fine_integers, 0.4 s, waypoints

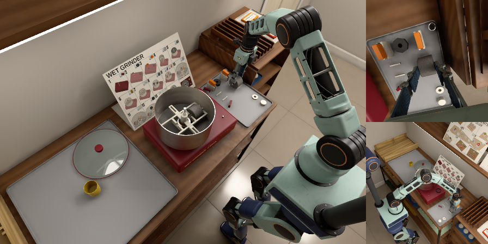R 543 -264 79, -1 0 -100, 0 -100 0, 44. Base. Camera 158 552 926, 37 -40 -84, -69 -72 4
54258,-26385,7936,-31402,-68,157,4431,0,0,0

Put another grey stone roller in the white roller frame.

54022,-22387,15218,-31411,68,144,3354,0,-15,1
